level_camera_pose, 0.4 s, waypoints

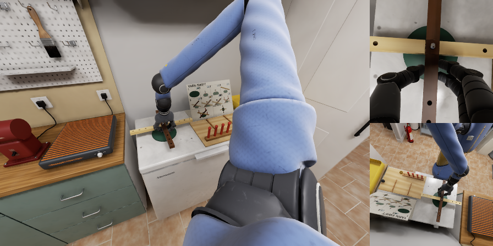R -132 510 649, -10 94 33, 93 -3 36, 24, tips 0 -24 176, 15 22 178, -15 22 178. Base. Head -49 35. Camera 589, 0 58 82, 100 0 0
R467628412490594533593497536024t500500500i500500500m500500500 B500500500 E500500

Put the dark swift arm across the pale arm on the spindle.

R467628412490594533593497536036t500485507i500518506m500513504
